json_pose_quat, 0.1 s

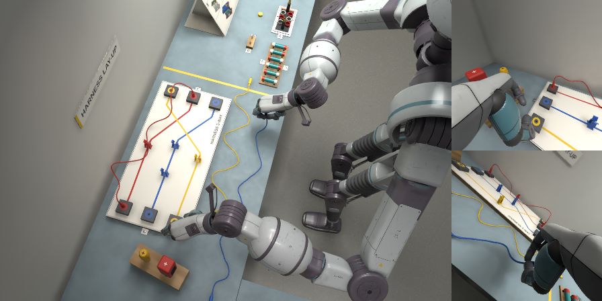R 463 29 62, 11 -8 -99, 99 12 10, 0, tips 23 45 133, 28 64 136, 9 54 88. L 641 535 143, 31 -33 -89, -67 -74 4, 14, tips 24 -34 133, 26 -82 135, 9 -55 93. Base. Camera 453 852 1495, 8 -41 -91, -96 -27 4
{"right": {"position": [0.463, 0.029, 0.062], "rotation": [0.068, 0.663, 0.745, 0.007], "gripper": 0.000, "thumb": [0.023, 0.045, 0.133], "index": [0.028, 0.064, 0.136], "middle": [0.009, 0.054, 0.088]}, "left": {"position": [0.641, 0.535, 0.143], "rotation": [0.102, 0.909, -0.347, 0.207], "gripper": 0.014, "thumb": [0.024, -0.034, 0.133], "index": [0.026, -0.082, 0.135], "middle": [0.009, -0.055, 0.093]}, "base": [0.000, 0.000, 0.000]}

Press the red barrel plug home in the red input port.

{"right": {"position": [0.461, -0.022, 0.065], "rotation": [0.063, 0.676, 0.734, -0.002], "thumb": [0.025, 0.049, 0.132], "index": [0.029, 0.059, 0.133]}, "left": {"position": [0.664, 0.535, 0.141], "rotation": [0.064, 0.928, -0.276, 0.242], "thumb": [0.024, -0.034, 0.134]}}
